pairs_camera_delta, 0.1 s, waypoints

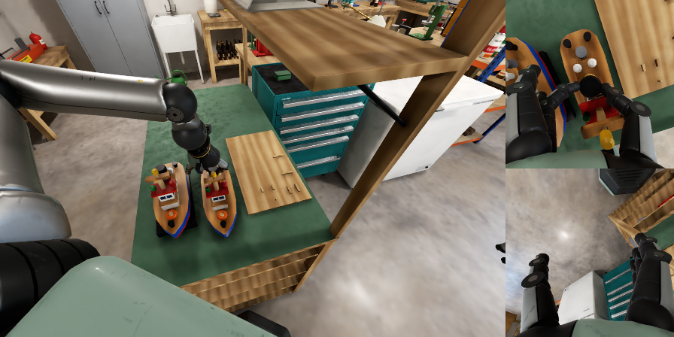R 488 166 296, 0 67 74, -93 -27 24, 126, tips 0 -75 145, 23 74 147, 0 74 147, -23 74 147. L -137 0 670, 3 35 94, 99 13 -8, 29, tips 0 25 144, 23 -79 145, 0 -21 146, -23 -79 145. Base. Head 22 47. Camera 1510, 0 -68 -74

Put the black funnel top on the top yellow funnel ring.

R: position x=+0 y=+0 z=+0 rotation rx=-0.2 ry=+0.3 rz=-0.1 index index_x=+0 index_y=+0 index_z=+0 middle middle_x=+0 middle_y=+0 middle_z=+0 ring ring_x=+0 ring_y=+0 ring_z=+0 | L: position x=+0 y=+3 z=+3 rotation rx=-0.4 ry=-0.1 rz=-0.8 grip=-14 thumb thumb_x=+0 thumb_y=-22 thumb_z=-8 index index_x=+0 index_y=+0 index_z=+0 middle middle_x=+0 middle_y=+29 middle_z=-13 ring ring_x=+0 ring_y=+0 ring_z=+0 | base forward=+0 left=+0 turn_left=+0.0
